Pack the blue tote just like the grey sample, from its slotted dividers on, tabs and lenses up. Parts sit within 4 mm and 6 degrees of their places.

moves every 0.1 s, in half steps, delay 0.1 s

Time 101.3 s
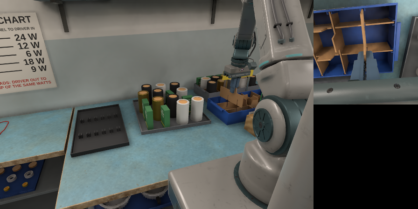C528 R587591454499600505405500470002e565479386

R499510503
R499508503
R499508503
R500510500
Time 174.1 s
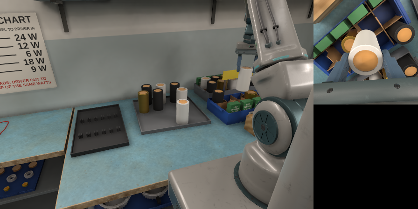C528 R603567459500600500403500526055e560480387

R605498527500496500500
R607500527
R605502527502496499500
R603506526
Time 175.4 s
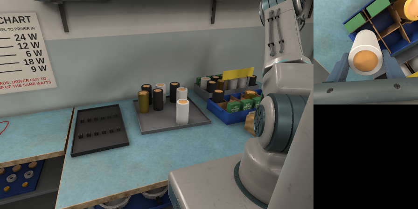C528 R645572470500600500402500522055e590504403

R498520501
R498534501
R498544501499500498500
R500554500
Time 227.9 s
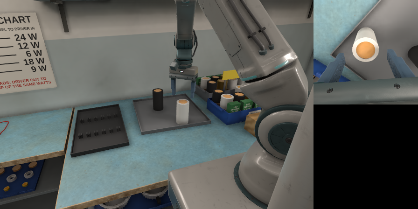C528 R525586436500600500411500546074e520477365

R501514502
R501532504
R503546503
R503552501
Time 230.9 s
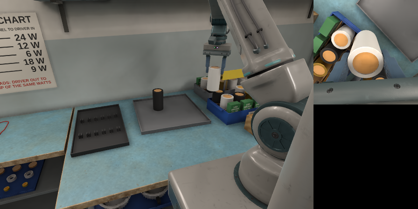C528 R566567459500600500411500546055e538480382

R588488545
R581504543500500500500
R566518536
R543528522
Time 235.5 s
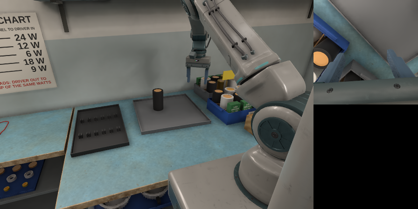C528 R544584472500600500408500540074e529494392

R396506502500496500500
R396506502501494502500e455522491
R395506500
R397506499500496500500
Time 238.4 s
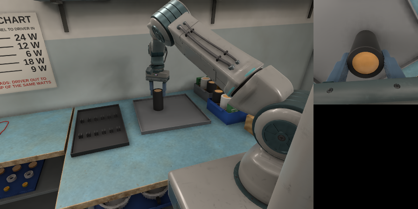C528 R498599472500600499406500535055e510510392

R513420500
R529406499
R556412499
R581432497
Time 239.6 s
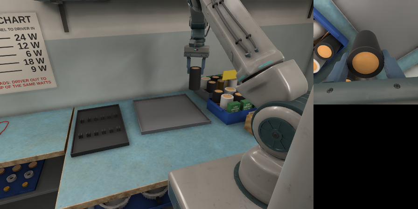C528 R547571470499600500406500535055e530488388

R607484493
R609484494
R609484494e542498514
R608482495
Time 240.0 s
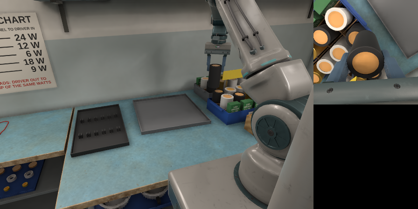C528 R571568469499600499406500535055e541486390

R605484494
R609484492
R609486494
R608486495
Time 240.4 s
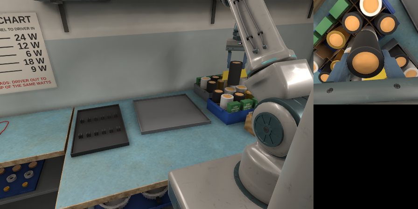C528 R595565467500600500406500535055e551486393

R607488493
R607494493e555520520
R599508494e553528523
R587524495
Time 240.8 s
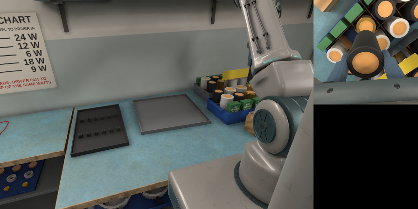C528 R618563466500600500406500535055e564489397

R558532496
R527532498
R506520498
hold
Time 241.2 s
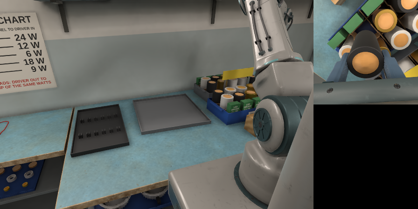C528 R628570466500600500406500535055e572494401

hold
hold
hold
R500498500
R500506500
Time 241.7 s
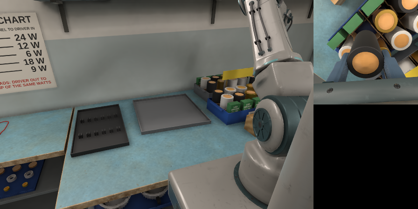C528 R628570466500600500406500535055e572495401

R501518502
R501532502
R500546500
R497558499
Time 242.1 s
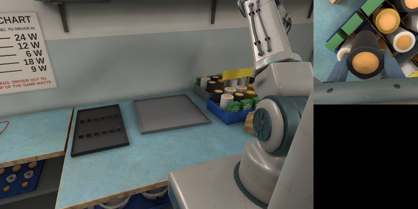C528 R629576466500600500406500535055e573496402

R499566498
R500566500
R500566500e500530521
R500554500
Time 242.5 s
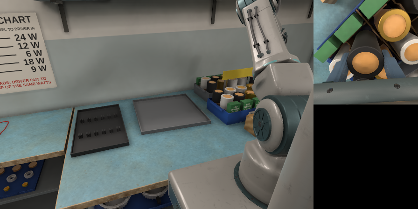C528 R628590466500600500406500535055e573501405

R499540498
R499528498
R499520498
R500512500
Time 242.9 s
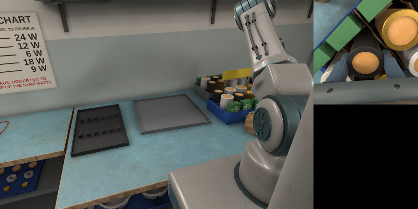C528 R628599466500600500406500535055e573505408

hold
hold
R500502500500500500510
R499502498500500500508
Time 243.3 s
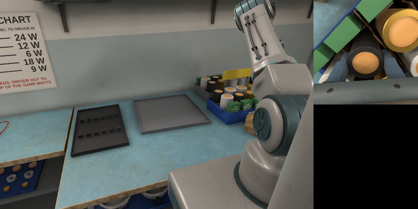C528 R628600466500600500406500535060e574506408

R499498498
R500478500
R501450502500500500540
R500420500500500500540
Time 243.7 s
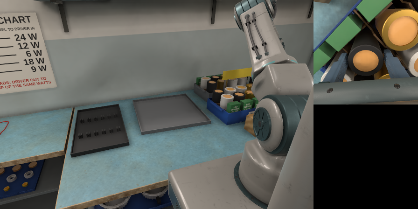C528 R628597466500600500406500535063e573505408

R500400500500500500538
R498392494
R491394486e486458471
R481408462
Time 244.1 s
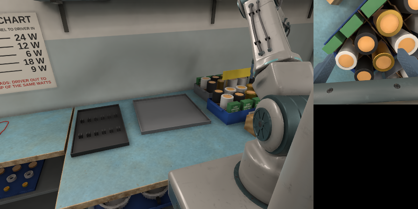C528 R628576465500600500406500535110e573497402

R470424438
R463446417
R458464406
R454478403
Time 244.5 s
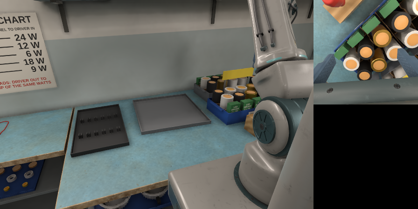C528 R621561451500600500406500535110e565483390

R454484401
R454486401
R455486399
R455486399
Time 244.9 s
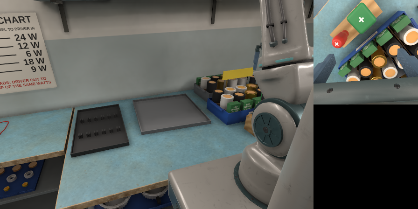C528 R610558426500600500406500535110e559465364

R456488401
R454494403
R458502408500500500500
R470512434
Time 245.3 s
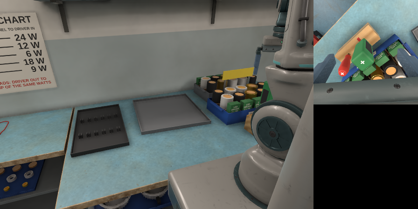C528 R602556408500600500406500535110e563459343

R481518462
R491514486
hold
R500500500
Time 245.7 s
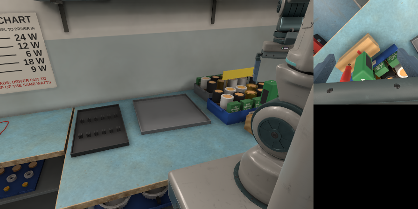C528 R598559400500600500406500535110e570457330

hold
hold
hold
hold
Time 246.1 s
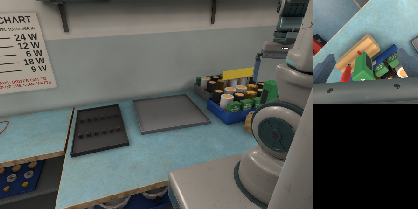C528 R598559401500600500406500535110e570457330

hold
hold
hold
hold
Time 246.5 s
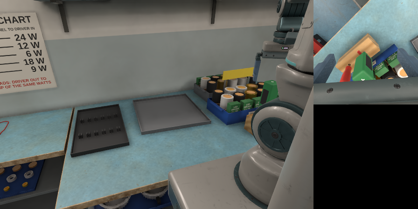C528 R598559401500600500406500535110e570457330

hold
hold
hold
hold
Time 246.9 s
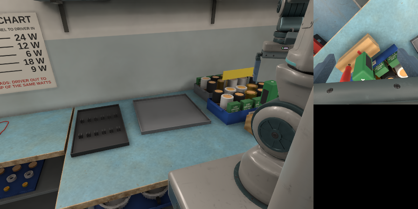C528 R598559401500600500406500535110e570457330

done
